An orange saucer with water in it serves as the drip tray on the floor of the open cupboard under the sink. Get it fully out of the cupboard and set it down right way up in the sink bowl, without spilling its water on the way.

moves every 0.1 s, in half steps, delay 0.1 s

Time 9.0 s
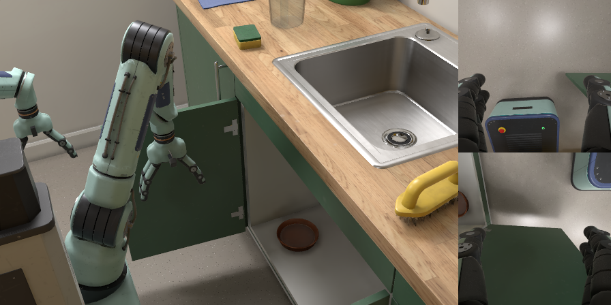C537 R443781589500600501403500477152t500408677i515590678m485590678e448640537 L334772619500600500594500535152t500592677i515409678m485409678e315667539

R597538513503536500500
R594546510504538501500
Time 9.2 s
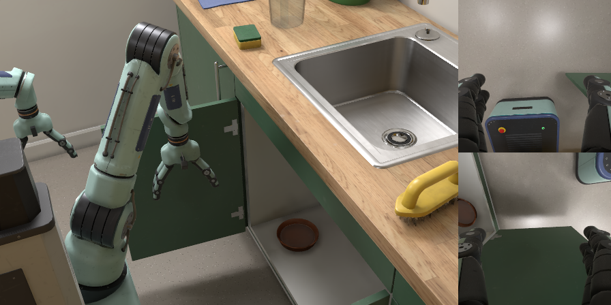C537 R454785590499600502401500489152t500408677i515590678m485590678e451642539 L334772619500600500594500535152t500592677i515409678m485409678e315667539

R587550509506540500500
R580554508504540498500
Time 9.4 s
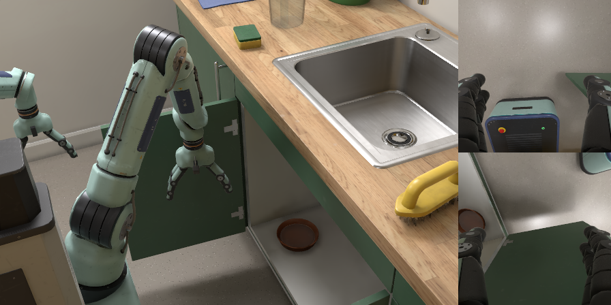C537 R463791591499600503400499504152t500408677i515590678m485590678e454646543 L334772619500600500594500535152t500592677i515409678m485409678e315667539

R571556508504538498500
R566560508504538498500
